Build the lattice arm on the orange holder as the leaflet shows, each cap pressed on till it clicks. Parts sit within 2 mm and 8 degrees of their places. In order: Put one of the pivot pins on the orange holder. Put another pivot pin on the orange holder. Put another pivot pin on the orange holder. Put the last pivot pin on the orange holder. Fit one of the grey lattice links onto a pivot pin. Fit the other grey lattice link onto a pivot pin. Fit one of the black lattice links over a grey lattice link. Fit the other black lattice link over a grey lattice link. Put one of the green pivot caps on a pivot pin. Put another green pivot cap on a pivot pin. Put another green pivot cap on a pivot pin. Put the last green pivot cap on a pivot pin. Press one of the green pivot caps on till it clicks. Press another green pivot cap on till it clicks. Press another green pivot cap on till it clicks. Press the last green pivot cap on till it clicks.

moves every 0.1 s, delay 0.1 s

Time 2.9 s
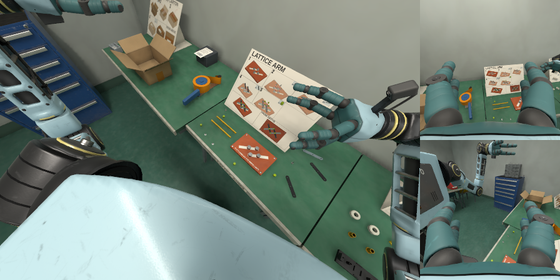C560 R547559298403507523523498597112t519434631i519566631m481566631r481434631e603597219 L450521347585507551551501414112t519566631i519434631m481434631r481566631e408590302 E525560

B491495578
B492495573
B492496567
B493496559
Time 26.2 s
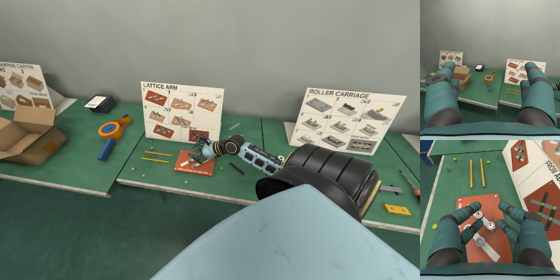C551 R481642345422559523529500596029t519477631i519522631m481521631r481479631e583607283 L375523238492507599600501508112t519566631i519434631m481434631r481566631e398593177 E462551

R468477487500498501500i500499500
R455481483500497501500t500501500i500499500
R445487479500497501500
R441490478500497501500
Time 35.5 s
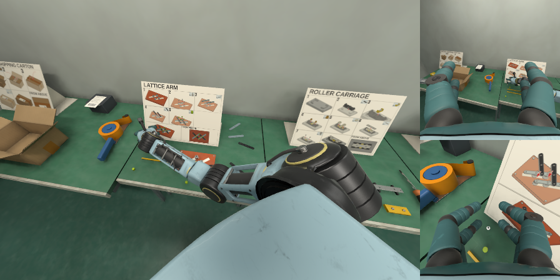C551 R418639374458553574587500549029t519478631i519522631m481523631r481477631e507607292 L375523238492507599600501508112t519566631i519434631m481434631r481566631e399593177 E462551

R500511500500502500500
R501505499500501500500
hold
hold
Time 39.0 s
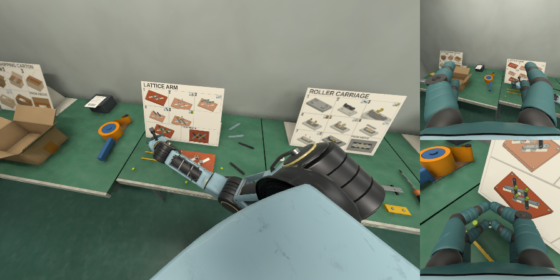C551 R433644363452553570583500556000t519493630i519506630m481508631r481492631e524617284 L375523238492507599600501508112t519566631i519434631m481434631r481566631e398593177 E462551

R564486466500487500500e581505490
R566488468500487500500
R567491471500486500500
R568493473500486500500
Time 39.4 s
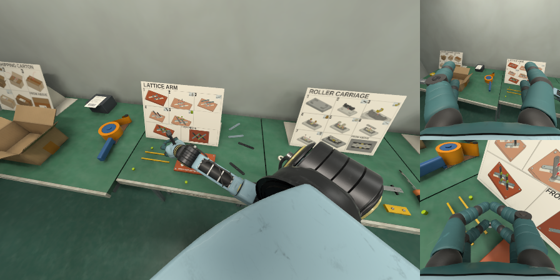C551 R453639352443553562573500568000t519493630i519506630m481508631r481492631e550621280 L375523238492507599600501508112t519566631i519434631m481434631r481566631e398593177 E462551

R569497474500486500500e589465500
R565500477500487500500e583456501
R559504480500488500500e573451502
R547508484500491501500e555455502
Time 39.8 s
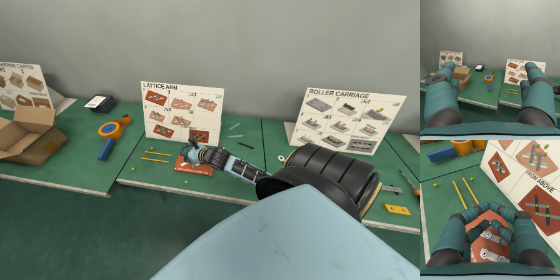C551 R474637343434553553562499578000t519493630i519506630m481508631r481492631e578611278 L375523238492507599600501508112t519566631i519434631m481434631r481566631e398593177 E462551

R534513489500493500500e536466503
R521513494500495500500
R511510498
R504506499
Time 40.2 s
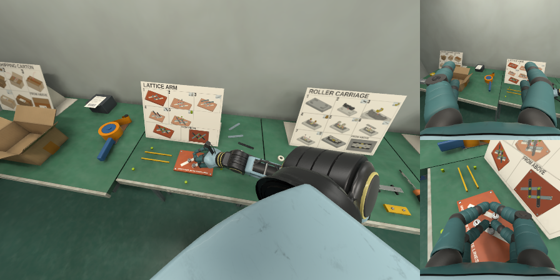C551 R487641338429553546554500584000t519493630i519506630m481508631r481492631e593599279 L375523238492507599600501508112t519566631i519434631m481434631r481566631e398593177 E462551

R501503500
R501502499
hold
hold
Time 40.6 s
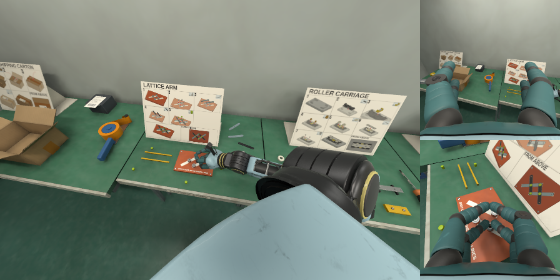C551 R488642338428553545553500584000t519493630i519506630m481508631r481492631e594598279 L375523238492507599600501508112t519566631i519434631m481434631r481566631e398593177 E462551

R501500500
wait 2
R500501500
R500503500
R500504500
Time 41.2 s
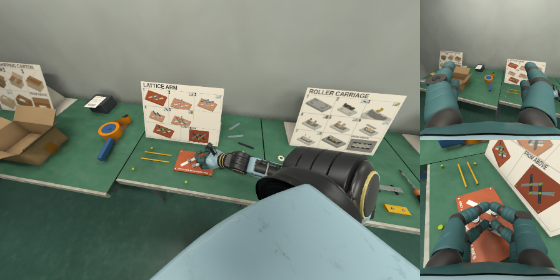C551 R488643338429553545554500584000t519493630i519506630m481508631r481492631e594598279 L375523238492507599600501508112t519566631i519434631m481434631r481566631e398593177 E462551

R500505500
R500504500
R501503500
hold
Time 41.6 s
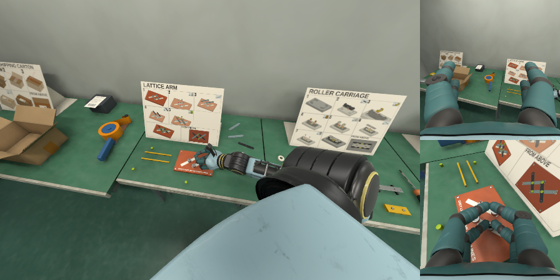C551 R487644338429553546554500584000t519493630i519506630m481508631r481492631e593599279 L375523238492507599600501508112t519566631i519434631m481434631r481566631e398593177 E462551

hold
hold
hold
hold
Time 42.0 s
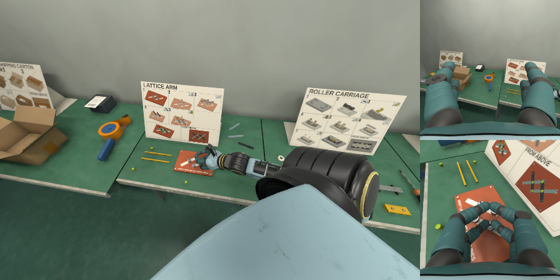C551 R488645338428553546554500584000t519493630i519506630m481508631r481492631e593599279 L375523238492507599600501508112t519566631i519434631m481434631r481566631e398593177 E462551

Rt500501500i500498499m500496499r500504499
R500499500500499500500t500495500i500504500m500502499r500498499
Rt500488501i500512501m500510500r500489500
R501498500t500485501i500516501m500514500r500486500
R501494499r500487501
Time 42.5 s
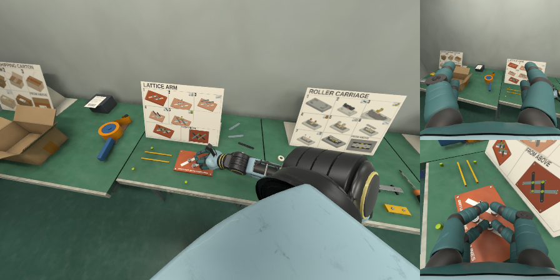C551 R487644338428553545553500585005t519489630i519509630m481510630r481490630e593598279 L375523238492507599600501508112t519566631i519434631m481434631r481566631e398593177 E462551

R501489499t500494500
R501482499r500497500
R500478500i500501500
R500480500
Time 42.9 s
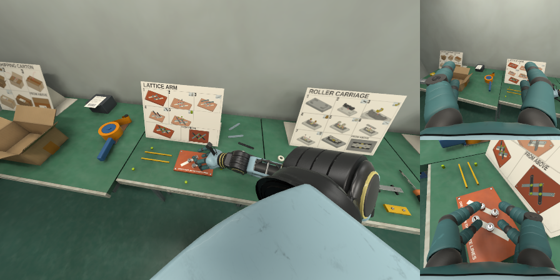C551 R488642338428553545553500585029t519478631i519522631m481522631r481478631e594597280 L375523238492507599600501508112t519566631i519434631m481434631r481566631e398593177 E462551

R500484500
R501490499
hold
R501498500
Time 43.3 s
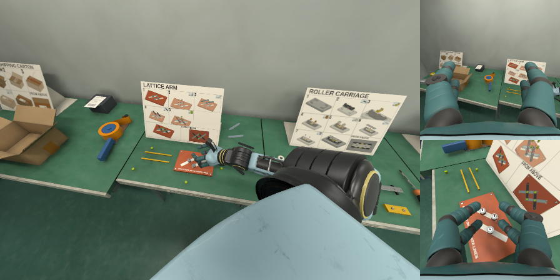C551 R487636338428553545553500585029t519477631i519523631m481523631r481478631e595596281 L375523238492507599600501508112t519566631i519434631m481434631r481566631e398593177 E462551

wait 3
Rr500499500
Rt500494502i500506502m500506502r500493502
Rt500480504i500520504m500520504r500479504
Rt500469502i500532502m500534502r500466502
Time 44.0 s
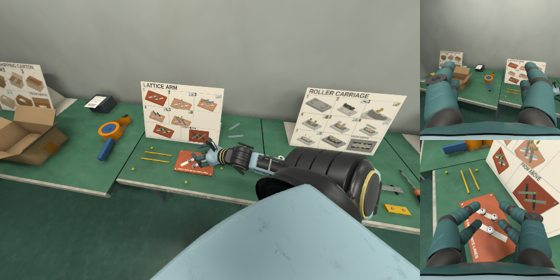C551 R487636338428553545553500585034t519475632i519525632m481525632r481475632e595596281 L375523238492507599600501508112t519566631i519434631m481434631r481566631e398593177 E462551

Rt500463498i500537499m500537499r500464499
Ri500529496m500528496r500472496
Rm500516497
hold
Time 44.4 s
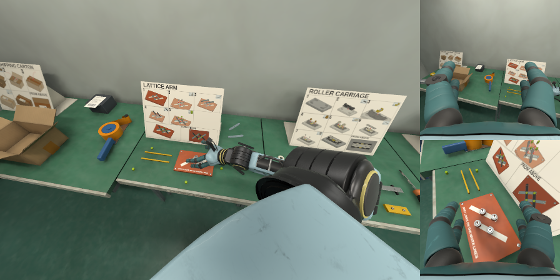C551 R487636338428553545553500585108t519437632i519561633m481561632r481439632e595596281 L375523238492507599600501508112t519566631i519434631m481434631r481566631e398593177 E462551

Rr500497499
hold
Re496506490
Re490515477
Re484522465
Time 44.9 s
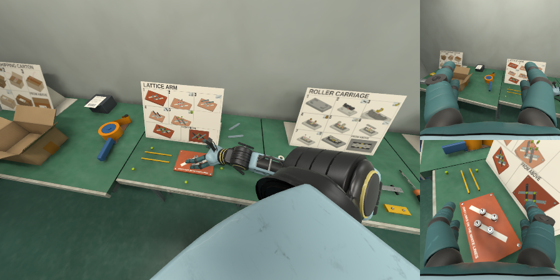C551 R487636338428553545553500585112t519434631i519566631m481566631r481434631e595596280 L375523238492507599600501508112t519566631i519434631m481434631r481566631e398593177 E462551

Re478526460
Re472526457
Re467526455
Re461524455
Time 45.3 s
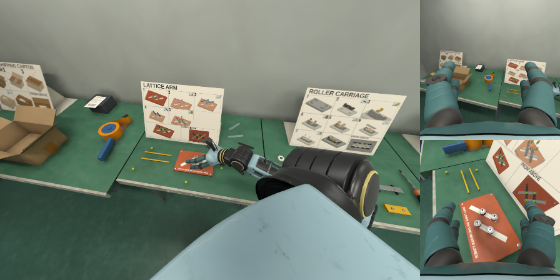C551 R488636338428553545553500585112t519434631i519566631m481566631r481434631e589604269 L375523238492507599600501508112t519566631i519434631m481434631r481566631e398593177 E462551

Re455522455
R502499500t500505500i500494500m500494500r500507500e453518460
R507497503500498500500t500512500i500488500m500488500r500513500e471511477
R514495507500495500500i500488500e495502498
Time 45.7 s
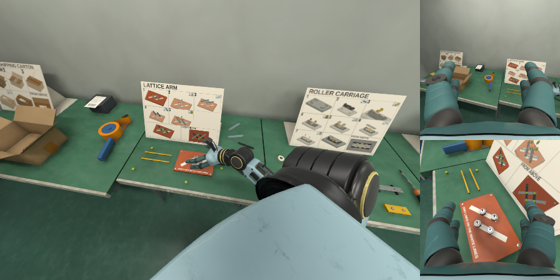C551 R488636338428553545553500585112t519435631i519565631m481565632r481435631e576611254 L375523238492507599600501508112t519566631i519434631m481434631r481566631e398593177 E462551

R523491513500491500500t500511500i500488500m500490500r500512500
R532487518500488500500t500511500i500489500m500490500r500512500
R542482524500485500500t500511497i500488497m500490500r500512496
R550478527499482499500t500511491i500488491m500490495r500512490e537479542
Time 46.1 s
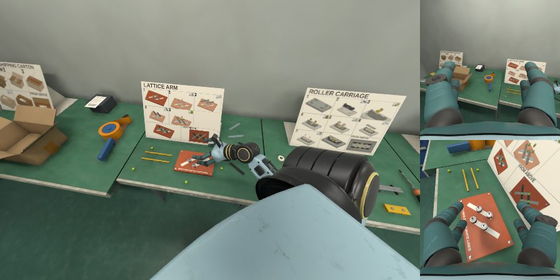C551 R494633341425553538545500589085t519450632i519551631m481552632r481450631e578610257 L375523238492507599600501508112t519566631i519434631m481434631r481566631e398593177 E462551

R554475531499479498500t500514485i500486486m500490490r500515484
R556474533499478497500t500515483i500485483m500486484r500515483
R556475536500478496500t500512487i500487486m500485484r500512487
R555478538500478495500t500509491i500490490m500488487r500509491
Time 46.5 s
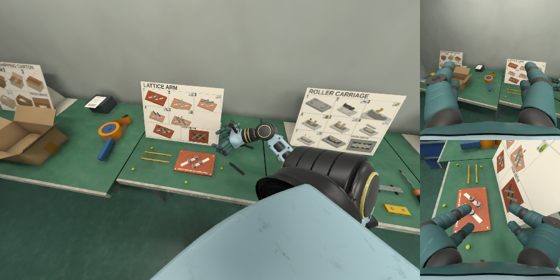C551 R510626350419555520525500597052t519467618i519535620m481539624r481467618e589604271 L375523238492507599600501508112t519566631i519434631m481434631r481566631e398593177 E462551

R553484542500478492500t500508496i500491494m500491491r500508495
R550490547500478489500t500503498i500493497m500492495r500504498
R544500551500478486500t500503499i500498498m500493497r500503499
R538509554501478483500t500503499i500497499m500498498r500503499
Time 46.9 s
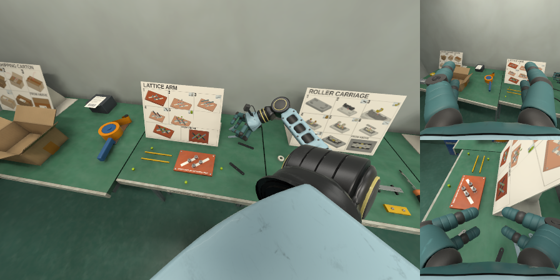C551 R528621362421561500499499600030t519477610i519523610m481526611r481476610e593596290 L375523238492507599600501508112t519566631i519434631m481434631r481566631e398593177 E462551

R529518554503479480500m500497499
R524525553506481477500t500502499i500496498m500497498r500503498
R517531550509482474500t500501500i500499500m500498500r500501500
R511536547511482472500r500501500
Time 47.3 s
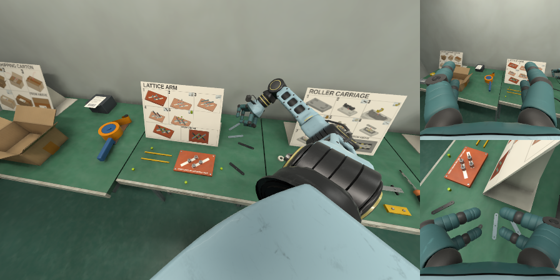C551 R538626379436575482474500597025t519480609i519521609m481521609r481479609e587582313 L375523238492507599600501508112t519566631i519434631m481434631r481566631e398593177 E462551

R503539542513482470500
R496540538515482468500
R493538532518483468500
R492537527519485469500
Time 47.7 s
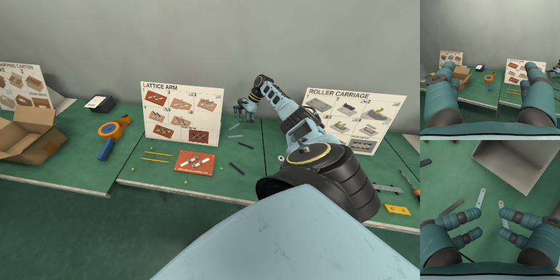C551 R541638393464592482455500589024t519480609i519520609m481520609r481480609e569580327 L375523238492507599600501508112t519566631i519434631m481434631r481566631e398593176 E462551

R493532519517488475500
R494527512514491481500
R496519506509494488500
R498511502
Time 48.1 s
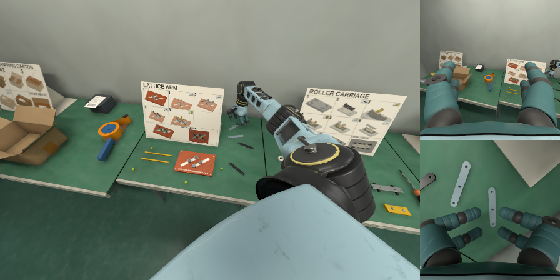C551 R540650401494600495442500581024t519480609i519520609m481520609r481480609e561582330 L375523237492507599600501508112t519566631i519434631m481434631r481566631e398593177 E462551

R500505500
hold
hold
hold
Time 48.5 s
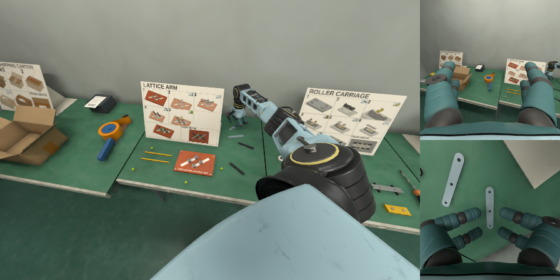C551 R539653402500600499440500580024t519480609i519520609m481520609r481480609e560583330 L375523238492507599600501508112t519566631i519434631m481434631r481566631e398593177 E462551

hold
hold
hold
R499499499
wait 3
R500506498
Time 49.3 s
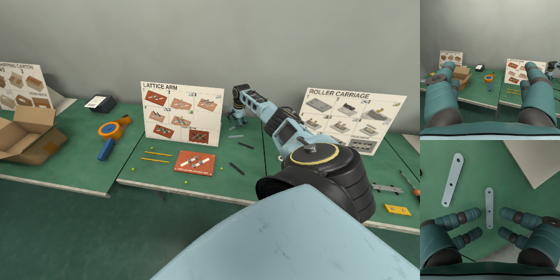C551 R539653402500600500440500580024t519480609i519520609m481520609r481480609e560583330 L375523238492507599600501508112t519566631i519434631m481434631r481566631e398593177 E462551

R500513498
R500519498
R500520499
R500515498
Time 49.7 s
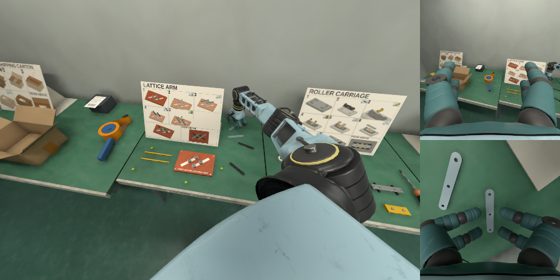C551 R539656402500600499440500580024t519480609i519520609m481520609r481480609e558584330 L375523238492507599600501508112t519566631i519434631m481434631r481566631e398593177 E462551

R501508499
R501503499
hold
hold
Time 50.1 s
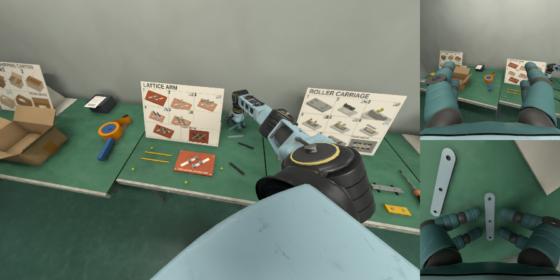C551 R539660402500600499440500580024t519480609i519520609m481520609r481480609e556585330 L375523238492507599600501508112t519566631i519434631m481434631r481566631e398593177 E462551

hold
Rt500505500i500495500m500495500r500505500
hold
Rt500505500i500495500
Rt500505500i500495500m500495500r500505500
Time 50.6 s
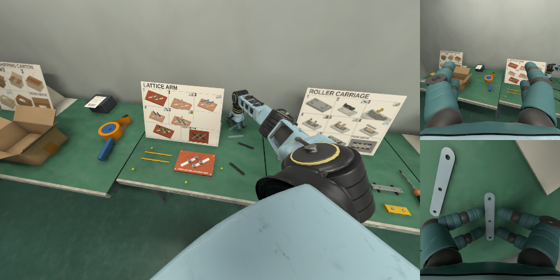C551 R539660402500600500440500580016t519484609i519517609m481517609r481484609e556585330 L375523238492507599600501508112t519566631i519434631m481434631r481566631e398593177 E462551

Rt500505500i500495500m500495500r500505500
Rt500505500i500495500
Rt500505500i500495500m500495500r500505500
Rt500499500i500501500m500495500r500505500
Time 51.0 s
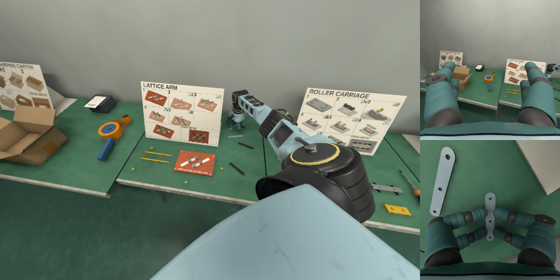C551 R539660402500600500440500580006t519490609i519512609m481512609r481488609e556585330 L375523238492507599600501508112t519566631i519434631m481434631r481566631e398593177 E462551

R500500499t500499500i500501500m500501500
Rt500501500i500499500m500499500r500501500
Rt500503499i500496498m500497498r500502498
Rt500504498i500494497m500494497r500504497
Rt500503498m500495497
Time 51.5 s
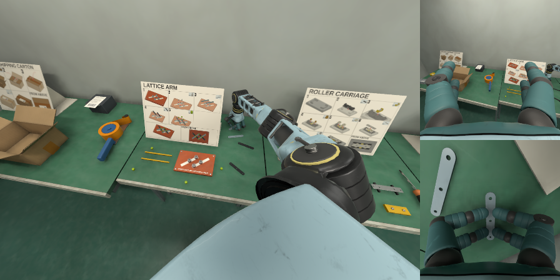C551 R539660402500600500440500580004t519491609i519511609m481511609r481490609e556585330 L375523238492507599600501508112t519566631i519434631m481434631r481566631e398593177 E462551

hold
R501500499
R501494499
R502487498
R508477493500501500500
R516471485
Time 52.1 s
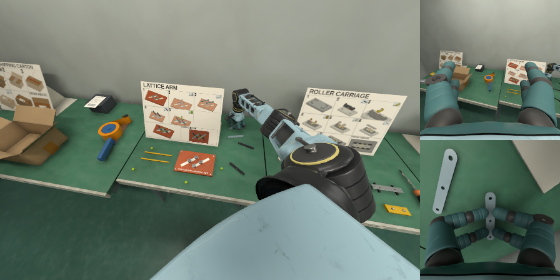C551 R539658401500600500440500580004t519491609i519511609m481511609r481490609e557584329 L375523238492507599600501508112t519566631i519434631m481434631r481566631e398593176 E462551

R524465474500502501500
R528462464500502501500
R524461454500502501500
R514463446499502500500
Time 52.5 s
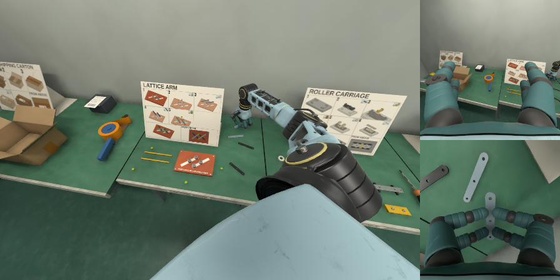C551 R546647393500600501442499581004t519491609i519511609m481511609r481490609e574582324 L375523237492507599600501508112t519566631i519434631m481434631r481566631e398593177 E462551

R497469441499502500500
R482475439498502500500
R467484440
R457490443497502501500
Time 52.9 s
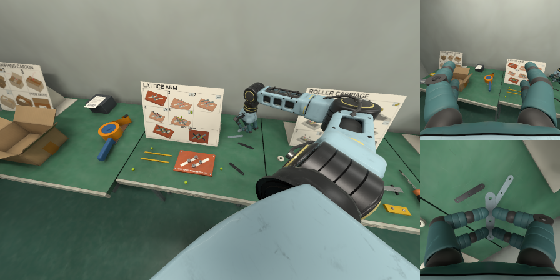C551 R545637376501600502444498583004t519491609i519511609m481511609r481490609e591565318 L375523238492507599600501508112t519566631i519434631m481434631r481566631e398593177 E462551

R450496448497502501500
R447500454498503501500
R444503458
R442505462499502501500
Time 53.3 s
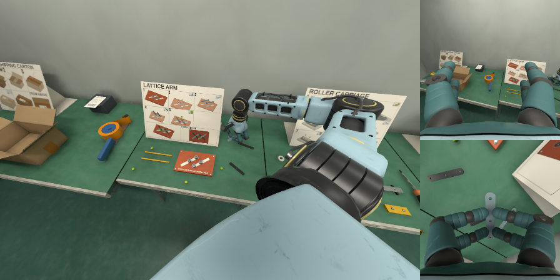C551 R529636359501600500446500584004t519491609i519511609m481511609r481490609e592564317 L375523238492507599600501508112t519566631i519434631m481434631r481566631e398593177 E462551

R440506464500502501500
R439508465500502501500
R439510466500502501500
R441513468500502501500
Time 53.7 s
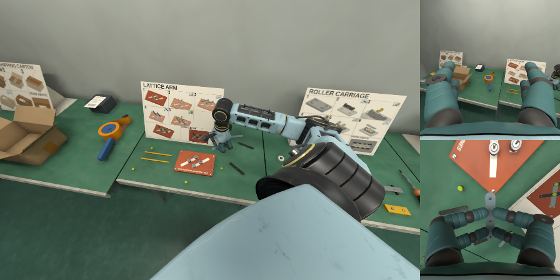C551 R509638348500600500448500585004t519491609i519511609m481511609r481490609e582583318 L375523238492507599600501508112t519566631i519434631m481434631r481566631e398593177 E462551

R447515471
R456517475500502500500
R469519482
R481519488
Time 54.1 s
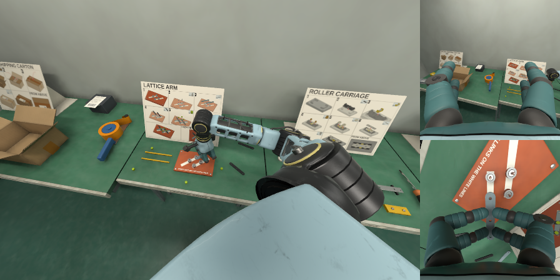C551 R492644339501600500449501586004t519491609i519511609m481511609r481490609e567595319 L375523238492507599600501508112t519566631i519434631m481434631r481566631e398593177 E462551

R492514494
R498509497
hold
R501502500
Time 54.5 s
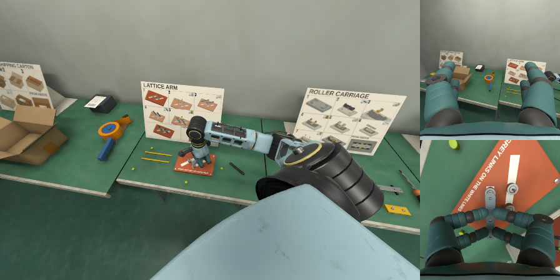C551 R489648337500600500450501587004t519491609i519511609m481511609r481490609e563598318 L375523238492507599600501508112t519566631i519434631m481434631r481566631e398593177 E462551

hold
hold
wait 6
R501501500
R501503500
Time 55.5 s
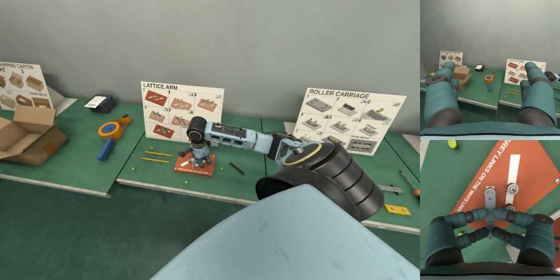C551 R489649337500600500450500587004t519491609i519511609m481511609r481491609e563598318 L375523238492507599600501508112t519566631i519434631m481434631r481566631e398593177 E462551

R501506499
R501508499
R502510499
R502510500
